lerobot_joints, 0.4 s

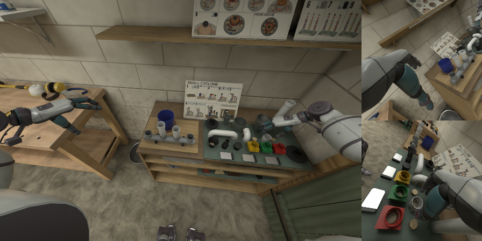R joints 45 60 -39 71 104 -75 -81, 633 -526 108, 0 0 -100, 26 97 0, 62, tips 21 17 153, 30 99 154, 6 99 154. L joints -13 41 46 126 87 -69 -29, 444 482 335, 36 -20 -91, -79 45 -41, 119, tips 21 14 152, 30 -130 154, 6 -130 154. Torso joints 557. Base. Camera 121 9 754, 65 7 -75, 11 -99 0
{"right_j1.pos": 45.2, "right_j2.pos": 60.3, "right_j3.pos": -38.7, "right_j4.pos": 71.0, "right_j5.pos": 104.0, "right_j6.pos": -75.0, "right_j7.pos": -81.5, "right_grip.pos": 52, "right_thumb_x.pos": 20.9, "right_thumb_y.pos": 17.0, "right_thumb_z.pos": 152.9, "right_index_x.pos": 30.0, "right_index_y.pos": 99.3, "right_index_z.pos": 154.5, "right_middle_x.pos": 5.8, "right_middle_y.pos": 99.4, "right_middle_z.pos": 153.9, "left_j1.pos": -12.7, "left_j2.pos": 41.2, "left_j3.pos": 46.0, "left_j4.pos": 126.3, "left_j5.pos": 87.2, "left_j6.pos": -69.5, "left_j7.pos": -29.2, "left_grip.pos": 100, "left_thumb_x.pos": 21.4, "left_thumb_y.pos": 13.5, "left_thumb_z.pos": 151.9, "left_index_x.pos": 29.9, "left_index_y.pos": -129.6, "left_index_z.pos": 153.6, "left_middle_x.pos": 5.8, "left_middle_y.pos": -130.1, "left_middle_z.pos": 154.5, "t1.pos": 556.6, "forward.pos": 0.0, "left.pos": 0.0, "turn_left.pos": 0.0}

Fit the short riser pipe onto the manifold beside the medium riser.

{"right_j1.pos": 44.1, "right_j2.pos": 59.0, "right_j3.pos": -38.8, "right_j4.pos": 69.7, "right_j5.pos": 103.4, "right_j6.pos": -73.9, "right_j7.pos": -82.8, "right_grip.pos": 50, "right_thumb_x.pos": 20.9, "right_thumb_y.pos": 19.0, "right_thumb_z.pos": 152.9, "right_index_x.pos": 30.0, "right_index_y.pos": 97.3, "right_index_z.pos": 154.5, "right_middle_x.pos": 5.8, "right_middle_y.pos": 99.3, "right_middle_z.pos": 153.9, "left_j1.pos": -12.7, "left_j2.pos": 41.1, "left_j3.pos": 46.0, "left_j4.pos": 126.2, "left_j5.pos": 87.2, "left_j6.pos": -69.5, "left_j7.pos": -29.2, "left_grip.pos": 100, "left_thumb_x.pos": 21.4, "left_thumb_y.pos": 13.5, "left_thumb_z.pos": 151.9, "left_index_x.pos": 30.0, "left_index_y.pos": -129.6, "left_index_z.pos": 153.6, "left_middle_x.pos": 5.8, "left_middle_y.pos": -130.1, "left_middle_z.pos": 154.5, "t1.pos": 556.6, "forward.pos": 0.0, "left.pos": 0.1, "turn_left.pos": 0.0}
